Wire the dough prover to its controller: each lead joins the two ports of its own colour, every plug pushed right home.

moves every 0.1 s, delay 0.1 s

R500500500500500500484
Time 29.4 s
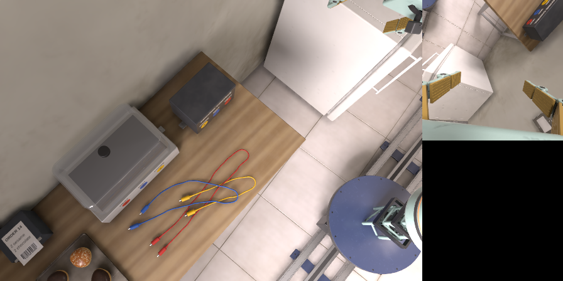C575 R599681388478589540407468520176e664511303

R498500499500501501500
R495501496499502502467
R490504491498503503500
R484506486497504505475
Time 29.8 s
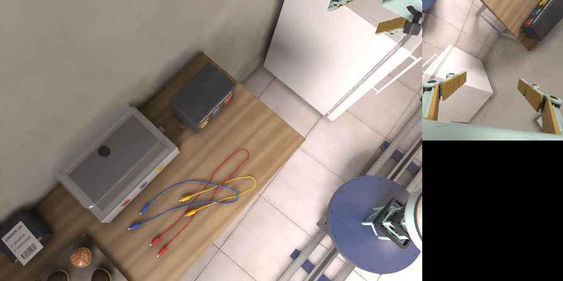C575 R598682387477589539408467523145e664511302

R476508480495504506500
R470511474495504506476
R464514469494503506500
R460516465494501506475
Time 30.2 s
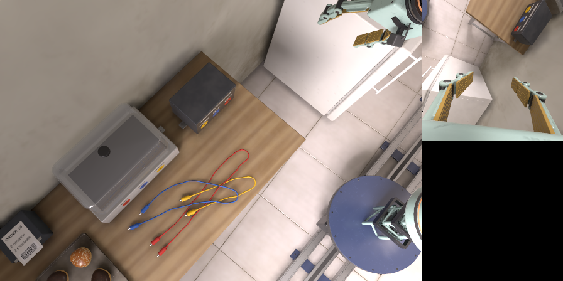C575 R585686376472590534414461532110e657513301

R459515464494500507500
R459517463493501507476
R459518463493501506500
R458518463493501506476
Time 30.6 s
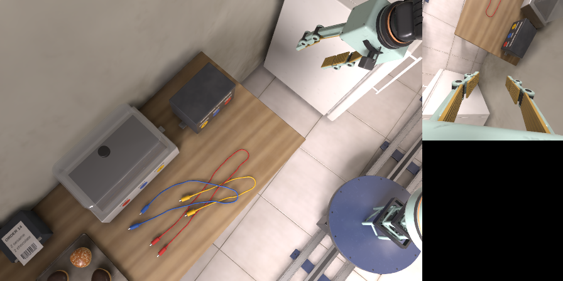C575 R569691362467590528417458537078e650515300

R459518462493501506500
R459518463492501506476
R459517463492501506500
R459517463492501506476
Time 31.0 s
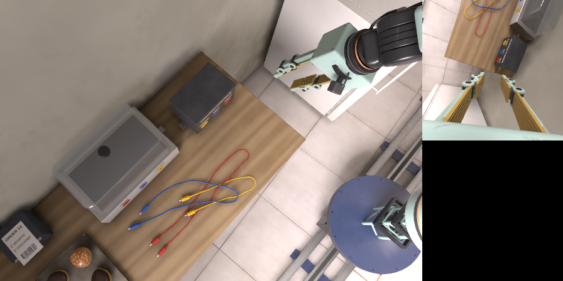C575 R552697347462590521421456543045e638519298

R459516463492501506500
R459515464492501506500
R458515464491502506500
R458515465491502505500
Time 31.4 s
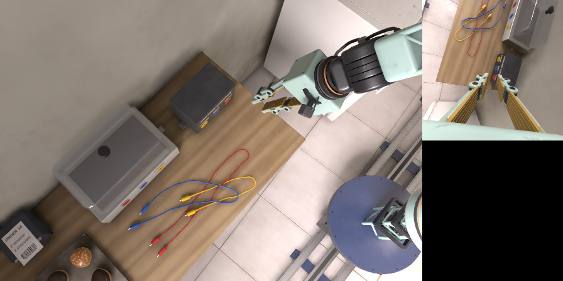C575 R532705329456589513427456552028e622527294

R458515465491502505500
R458514464492502506500
R458513465492502506500
R458513465491503505500
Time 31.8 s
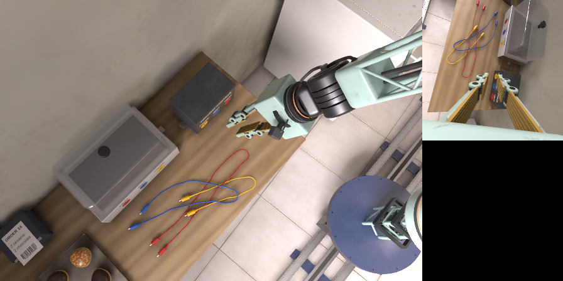C575 R514711313452587505431459560028e610534290

R457513466491503505500
R458514465491503505500
R458513465491503505500
R457512465491503505500
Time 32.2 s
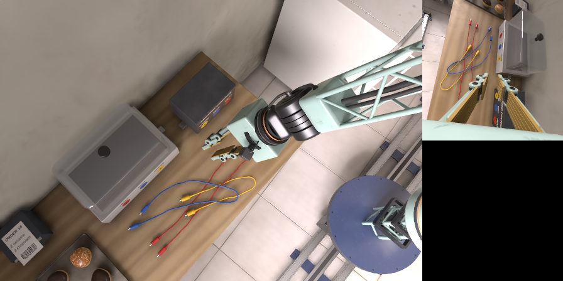C575 R499717300448585498436463568028e601541287

R457513466491503505500
R457513466491503505500
R458513466490503505500
R458513465490503505500
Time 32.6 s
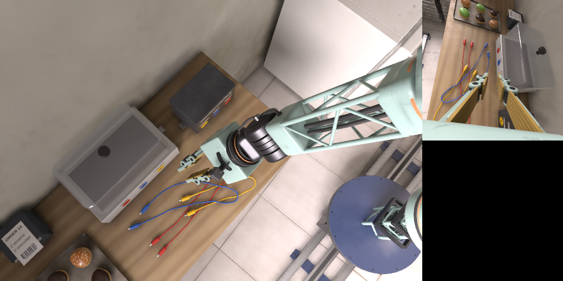C575 R478723282444582489442470576028e586553280

R458514466490503505500
R457515465490504504500
R458519467490504504500
R460522467490504504500
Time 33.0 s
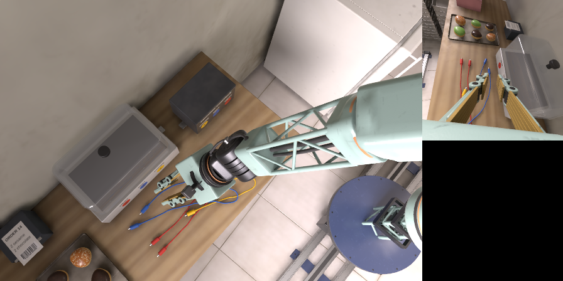C575 R461731267440578482448480583028e575566274

R462526470490504503500
R465529472489504503500
R470529477489505502500
R477527483490505502500
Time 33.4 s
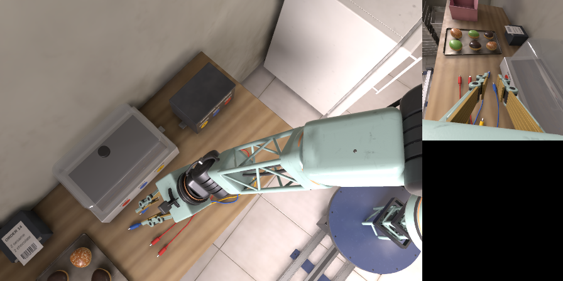C575 R447743254438574475454492589028e564582270

R485520488492504501500
R491514494494503501500
R495507498497502501500
R498502500
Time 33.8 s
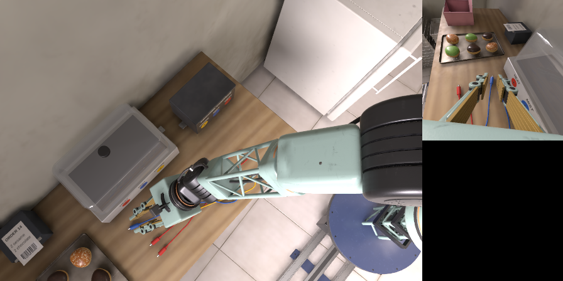C575 R442750251437572471458500591028e560590269

R500500500
hold
hold
R498505500
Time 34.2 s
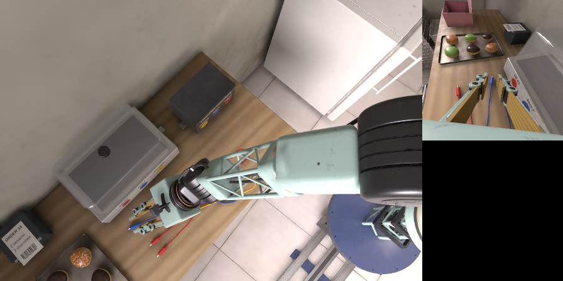C575 R442750250436571471459500591028e560590269

R496513499
R494521498500501500500
R493524497
R493522497
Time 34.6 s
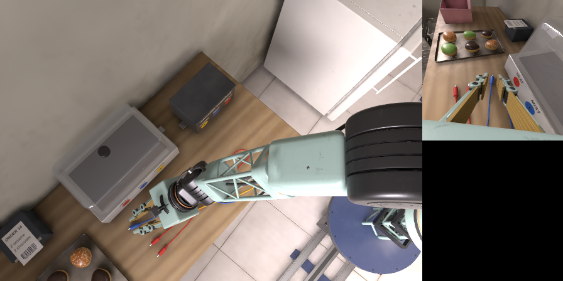C575 R440757249436572472459500591028e557597269

R494519498500501500493
R496511499
R498506499
R499502500500500501500
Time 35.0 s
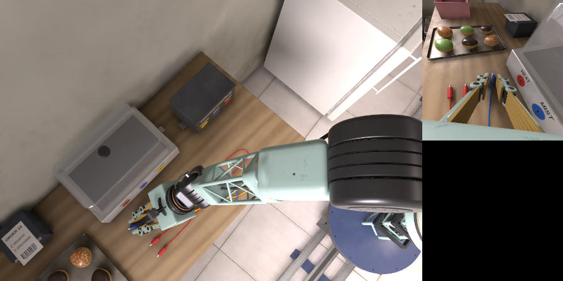C575 R438763249436572472460500592021e554602268

hold
hold
R500500500500500500479
hold
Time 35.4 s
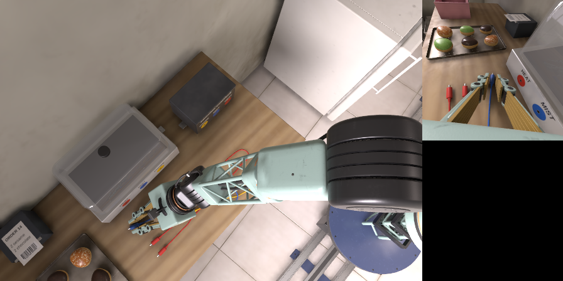C575 R438763249436571472460500592018e554603268

hold
hold
hold
R501497500
R501493501500501500500
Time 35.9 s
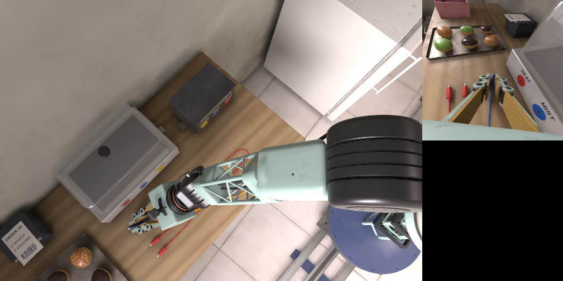C575 R438763249436571472460500592012e554603268

R504484505500504500500
R508475509500508499500
R517472516500511499500
R526475525501513499500
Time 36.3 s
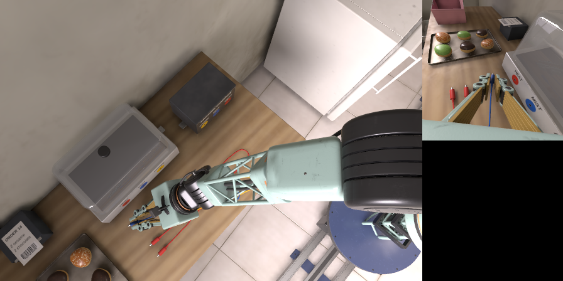C575 R442754253433571478470501595012e559592267

R532483532501513500500
R536492536500514499500
R537499538500514499500
R537501538501514499500
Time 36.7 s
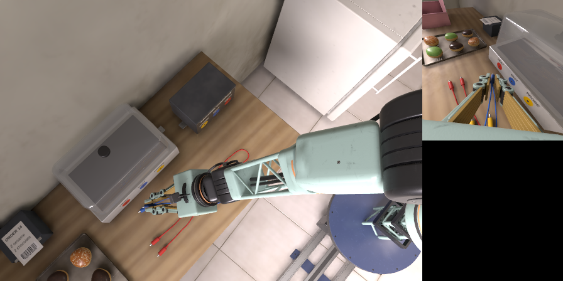C575 R456749268430571492489501599012e564581270

R537500538501515499500
R537501538501515499500
R538501538501515499500
R538501538501515498500
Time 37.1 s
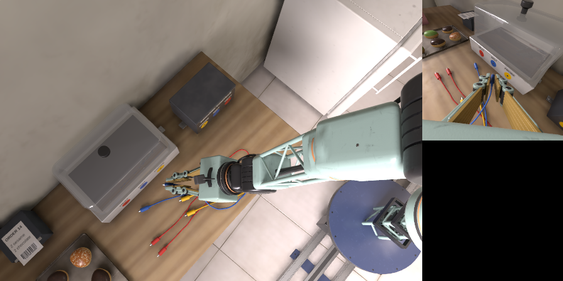C575 R470749282429571504507501600012e567578274

R537501538501515498500
R537501539501516499500
R537501539501516499500
R538501538502515499500
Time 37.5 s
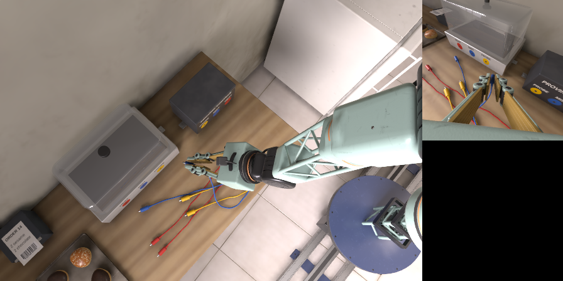C575 R488749301433571520530502595012e571573280

R538501538502515499500
R538502538501516499500
R537505538501516499500
R537508537501515499500
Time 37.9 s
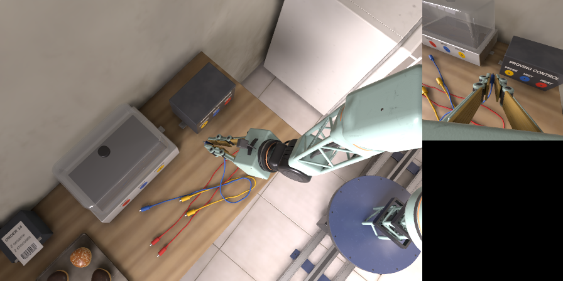C575 R502749315438571532547502588012e572572284

R534513534501515499500
R529516530501515499500
R522515522502512499500
R514511514502509499500
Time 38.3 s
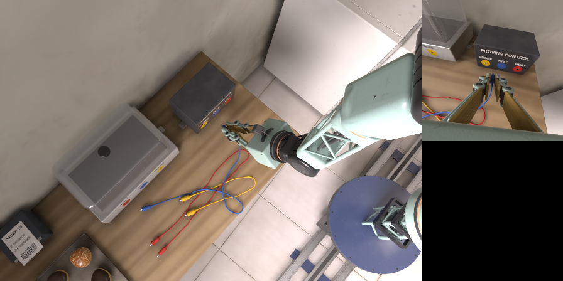C575 R516754329445572544564501577012e572575290

R508506507
hold
R500501500500501500500
hold
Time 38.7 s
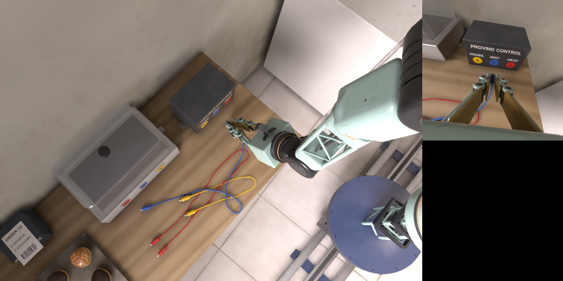C575 R518756332448571548568500573012e570578290

hold
R499500501
R495500505
R490500510
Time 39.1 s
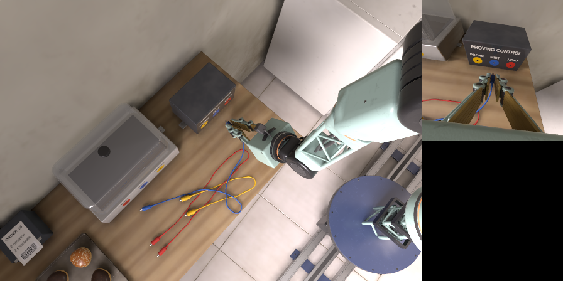C575 R518756332449571548568500573012e570578290

R486500513
R485499514
R487499512
R490500509
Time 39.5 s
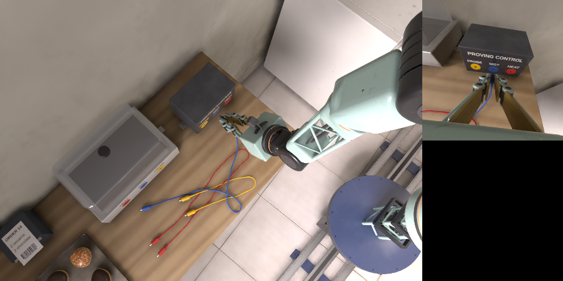C575 R512756338449571548568500573012e570579293

R492500507
R493500507
R493499507501500501500
R491499508502500502500
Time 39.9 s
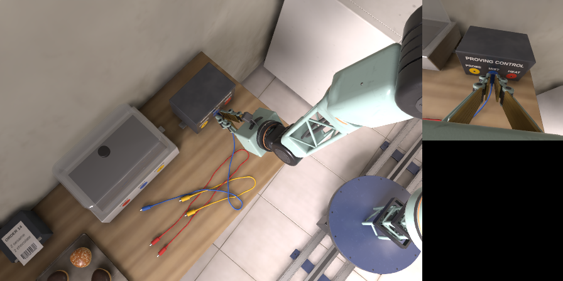C575 R509756340449572548568500573012e570579295

R491499508
R491498508502500503500
R491499508
hold
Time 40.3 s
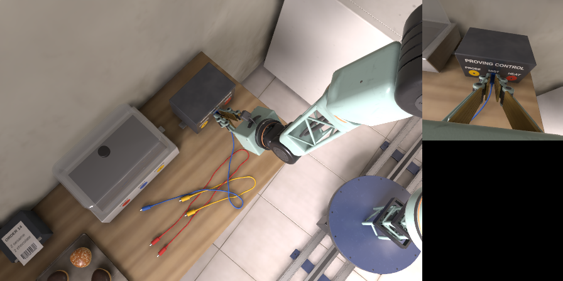C575 R508756342448571548568500573013e570580296

hold
R497500503501500501500
R500500500500500500500
R501500499
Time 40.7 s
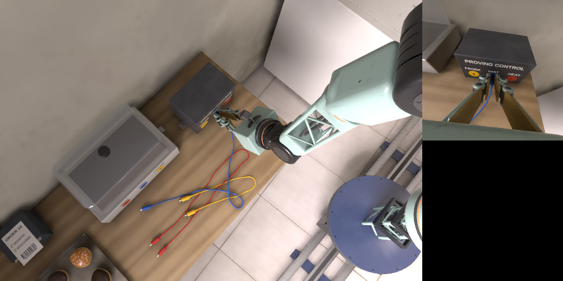C575 R508756342448571548568501573012e570580296

hold
R500500500
R500500501500500499515
hold
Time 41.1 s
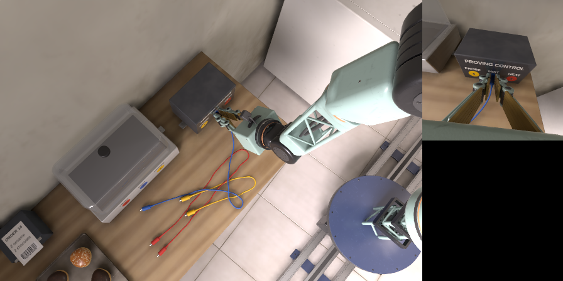C575 R508756342448571548568500573012e570580296

hold
R499501501
hold
hold
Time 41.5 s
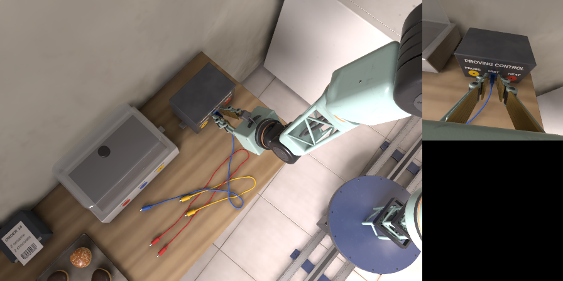C575 R508756342448571548568500573027e570580296

R499500501
R501497498
R504492494
R505486485500499500500
R501483477500496500500
R490486468500491499500
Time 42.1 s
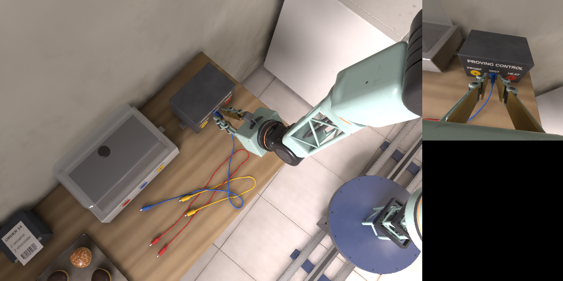C575 R509752337448571547567500574028e572575292

R477491461500487499500
R469496458500484500500
R466499460499482500500
R465500461499482500500
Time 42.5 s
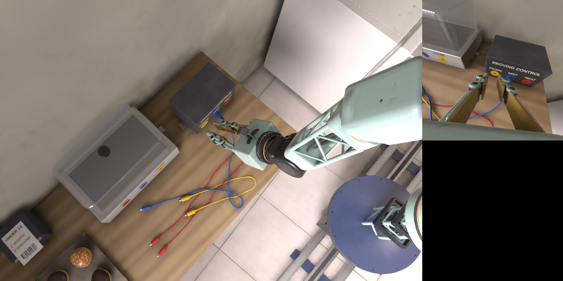C575 R499748321440571537551499586028e572572284

R464500461499481500500
R464500460498481501500
R465500461498481501500
R465500461499481501500
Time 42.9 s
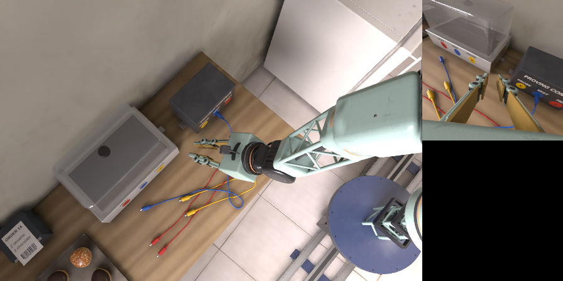C575 R484748304433572521528499596028e570574280

R465501461499481500500
R465500461498480500500
R465499461498480501500
R465501461498481501500
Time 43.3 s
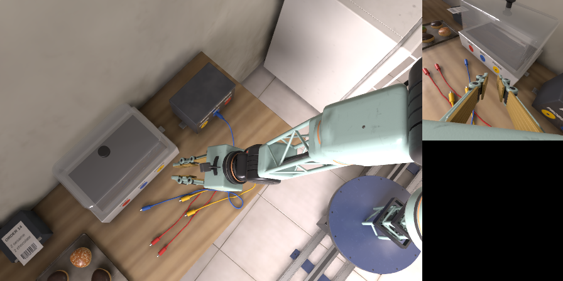C575 R470748286431572502502499600028e568577278

R466503461498481500500
R469504465498482500500
R474504472499483501500
R481505480499487501500
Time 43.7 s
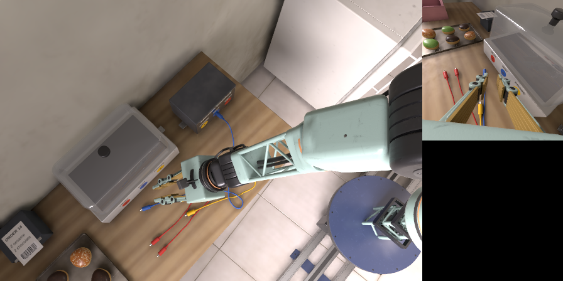C575 R456749270433573484477499597028e564583276

R489504488498491501500
R495501495
hold
hold
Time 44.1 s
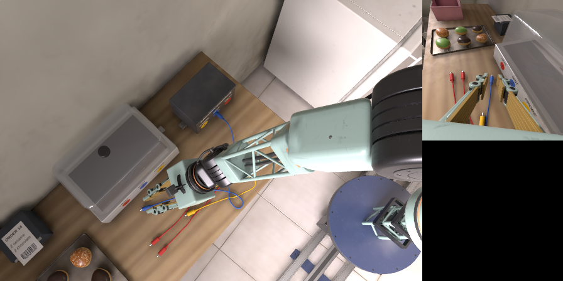C575 R452751265435572477466500594028e563586277

hold
hold
R498508499
R495515498500499500500
